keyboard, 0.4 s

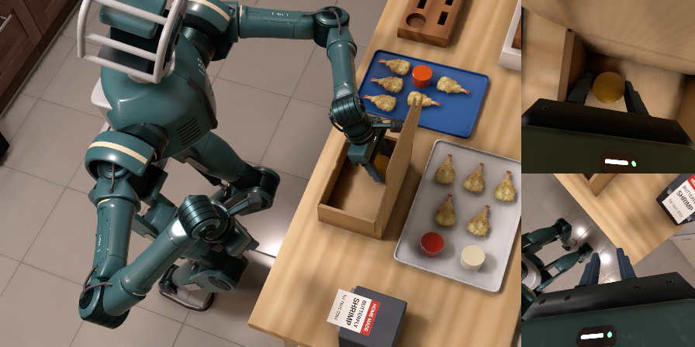R -175 1355 670, 29 93 23, 61 1 -79, 30. L 123 1536 929, 37 91 -16, -39 0 -92, 56. Base. Camera 1563, -9 85 52, 99 11 0

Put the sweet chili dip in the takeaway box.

L> a5 r60 w9 q2
